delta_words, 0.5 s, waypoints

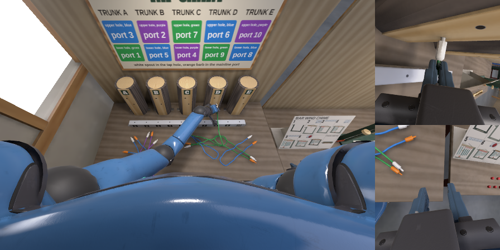R 549 643 117, 22 84 50, 91 -36 20, 36. L 207 737 512, 61 62 50, 71 -70 1, 7. Base. Head 0 62. Camera 1738, 0 88 47, 100 0 0

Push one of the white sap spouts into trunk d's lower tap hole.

R right 1 away 1 tipaway 0 L away 18 tipaway 0 open 1 B501500500
